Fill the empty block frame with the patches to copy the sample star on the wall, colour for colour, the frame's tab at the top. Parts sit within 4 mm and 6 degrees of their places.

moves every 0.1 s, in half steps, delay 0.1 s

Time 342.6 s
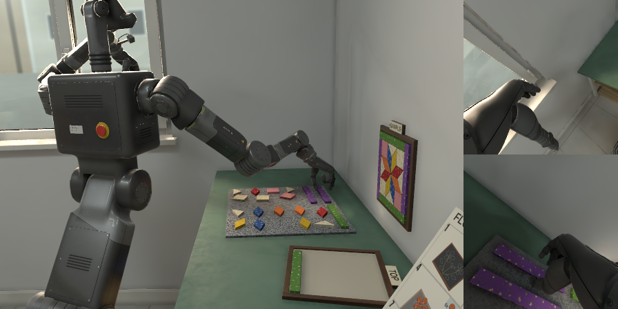C513 R583618601501600499600499496025t515519624i515575626m507543574r490540566l479539560e509570538 L390509649500600500461500408096t515512623i521394624m504394625r487393622l472396602e313501638

hold
hold
R498502494501498502500t500505500i500495500
R496510493501496502500
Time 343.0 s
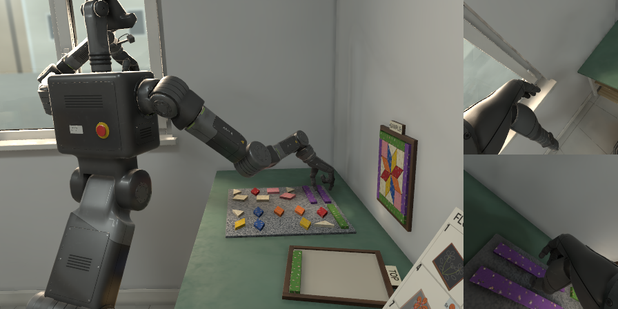C513 R583619600500600500600500497024t515520624i515574626m507543574r490540566l479539560e509570538 L390509649500600500461500408096t515512623i521394624m504394625r487393622l472396602e313501638

R496516493t500505500i500494500
R497516497500498500500t500504500i500494500
Rt500504500i500494500
R497502500t500504500i500494500
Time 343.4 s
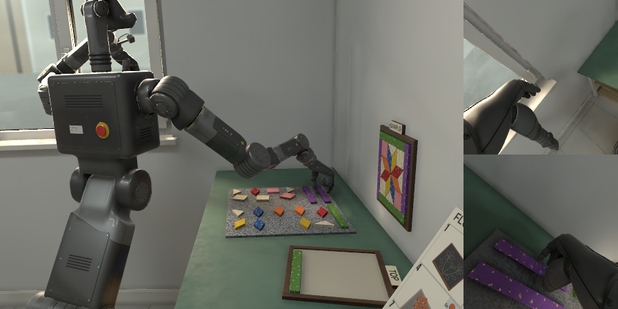C513 R582622599500600500600500498016t515525624i515567626m507543574r490540566l479539560e509571537 L390509649500600500461500408096t515512623i521394624m504394625r487393622l472396602e313501638

Rt500504500i500494500
Rt500504500i500494500
Rt500502500i500496499
Rt500502499m500500498r500501498l500500498
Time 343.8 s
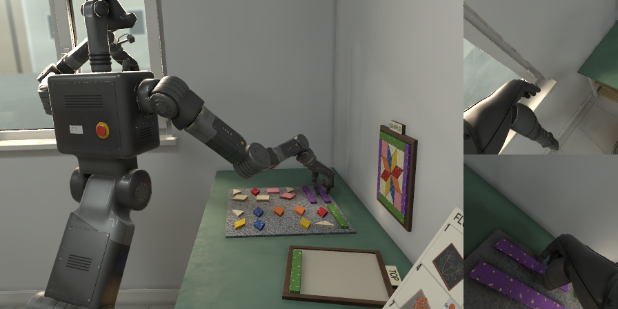C513 R582622600500600500600500498011t515528625i515563626m507543574r490540566l479539560e509571537 L390509649500600500461500408096t515512623i521394624m504394625r487393622l472396602e313501638

Rm500500497
R499496498r500500497l500500498
R499490498m500500498r500500498
R499480496
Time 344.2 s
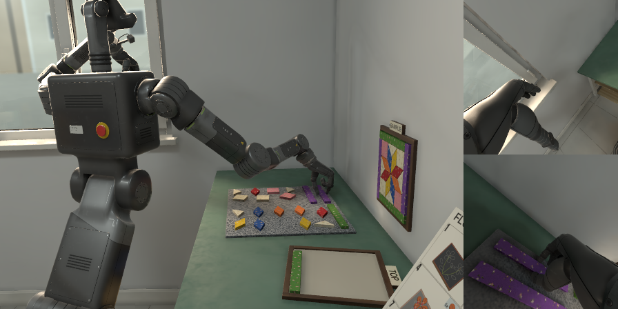C513 R582622600500600500600500498011t515527624i515563626m507544572r490540564l478539558e509571537 L390509649500600500461500408096t515512623i521394624m504394625r487393622l472396602e313501638

R496468480500506500500
R491462458500514500500e508500460
R485464419500526500500e505506431
R480470384500534500500e498512409
